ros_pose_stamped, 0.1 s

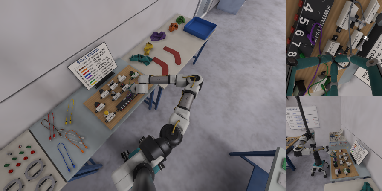R 585 -272 132, 64 11 -76, 75 12 65, 8, tips 0 -13 199, 8 4 199, -8 4 199. Base. Camera 31 -48 1104, 38 -27 -89, -59 -81 0
pose: {position: {x: 0.5851, y: -0.2724, z: 0.1320}, orientation: {x: 0.609, y: 0.713, z: 0.265, w: 0.222}}
gripper: {position: 0.0076}
thumb: {thumb_x: 0.0000, thumb_y: -0.0130, thumb_z: 0.1994}
index: {index_x: 0.0079, index_y: 0.0037, index_z: 0.1990}
middle: {middle_x: -0.0079, middle_y: 0.0042, middle_z: 0.1987}
base: {forward: 0.0000, left: 0.0000, turn_left: 0.000}

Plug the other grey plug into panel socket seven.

pose: {position: {x: 0.5742, y: -0.2997, z: 0.0956}, orientation: {x: 0.576, y: 0.731, z: 0.287, w: 0.228}}
gripper: {position: 0.0004}
thumb: {thumb_x: 0.0000, thumb_y: -0.0131, thumb_z: 0.1995}
index: {index_x: 0.0014, index_y: 0.0025, index_z: 0.1970}
middle: {middle_x: -0.0019, middle_y: 0.0037, middle_z: 0.1970}
base: {forward: -0.0001, left: 0.0002, turn_left: 0.000}
